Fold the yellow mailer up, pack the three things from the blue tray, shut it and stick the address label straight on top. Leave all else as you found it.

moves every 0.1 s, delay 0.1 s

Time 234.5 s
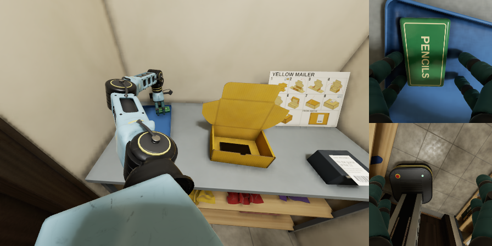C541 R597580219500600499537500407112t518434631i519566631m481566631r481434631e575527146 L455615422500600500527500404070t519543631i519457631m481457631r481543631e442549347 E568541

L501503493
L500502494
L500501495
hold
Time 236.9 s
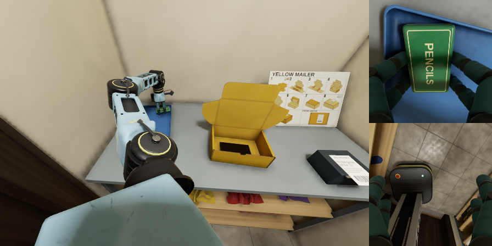C541 R597580219500600499537500407112t518434631i519566631m481566631r481434631e575527146 L457613422500600500527500404049t519531631i519466631m481467631r481532631e442548348 E568541

L507444485500502500500
L517451470500503500500e477489482
L525462454500505500500e469489475
L533474442500506500500e467492472
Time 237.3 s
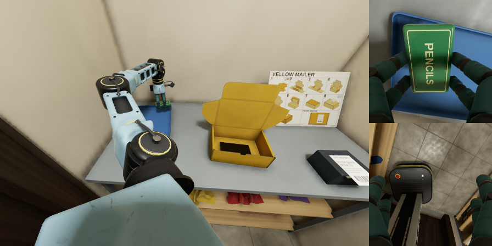C541 R597580219500600499537500407112t518434631i519566631m481566631r481434631e575527146 L460599418500600501525501403049t519531630i519466631m481467631r481532631e439545345 E568541

L537481434499507500500
L539485430499507499500
L539487429499507499500
L540488429498507499500
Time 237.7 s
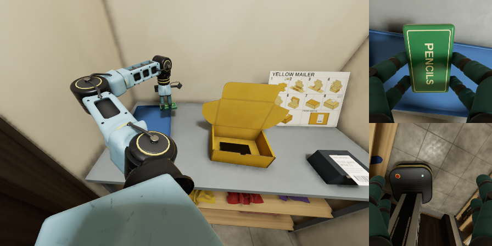C541 R597580219499600499537500407112t518434631i519566631m481566631r481434631e575527146 L471593399499600502518502402049t519531630i519466631m481467631r481532631e429542336 E568541

L540489429498507499500e487498484
L540488429498507499500e491501489
L540489430498507500500
L541489431498507500500
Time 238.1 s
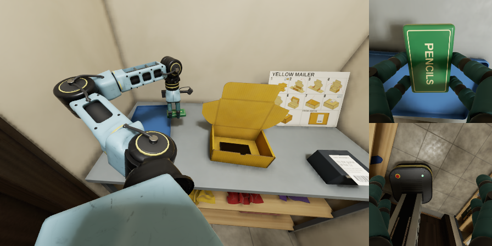C541 R597580219500600499537500407112t518434631i519566631m481566631r481434631e575527147 L483590378500600502511502401049t519531630i519466631m481467631r481532631e424541330 E568541

L544490433498508500500
L550493439499508499500
L555495446499508499500
L560498455499507499500
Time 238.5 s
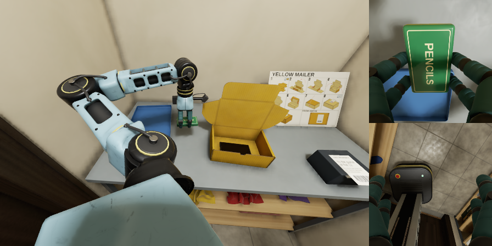C541 R597580220500600499537500407112t518434631i519566631m481566631r481434631e575527147 L497587359499600501503501400049t519531630i519466631m481467631r481532631e425541332 E568541

L564500463498507499500
L567501473499507499500
L569502481499507499500
L570503488499506499500
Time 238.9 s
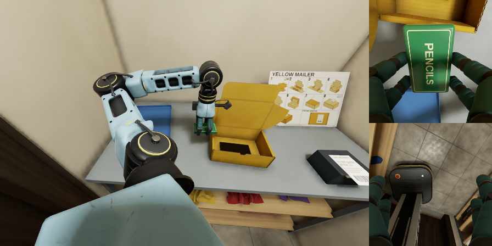C541 R597580219500600499537500407112t518434631i519566631m481566631r481434631e575527147 L519587348499600501494501400049t519531630i519466631m481467631r481532631e445546349 E568541

L571504491499506499500
L570505493500506499500
L568506494500506499500e575526513
L559516495500506499500
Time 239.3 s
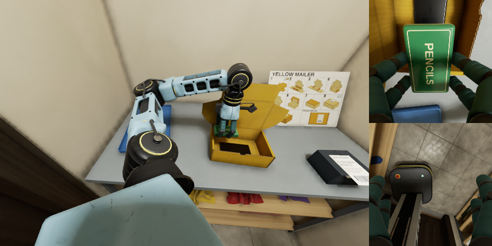C541 R597580219500600499537500407112t518434631i519566631m481566631r481434631e575527146 L538588346499600500489500401049t519531630i519466631m481467631r481532631e463553356 E568541

L547526496
L529538497501503499500
L515544497
L505547498
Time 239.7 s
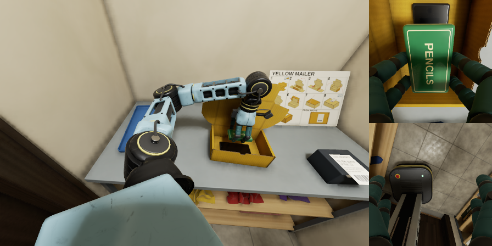C541 R597579219500600499537500407112t518434631i519566631m481566631r481434631e574527146 L552597345499600500484500401049t519531630i519466631m481467631r481532631e479559357 E568541

L501546498
L499538499
L499528499
L499517499
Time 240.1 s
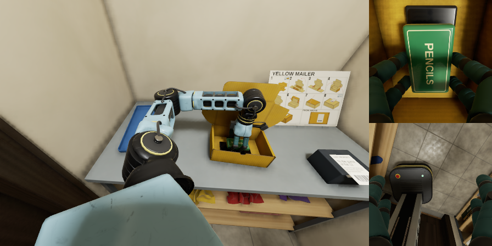C541 R597579219500600499537500407112t518434631i519566631m481566631r481434631e575527146 L553609345499600500484500401049t519531630i519466631m481467631r481532631e478562357 E568541

L499510499
hold
hold
hold
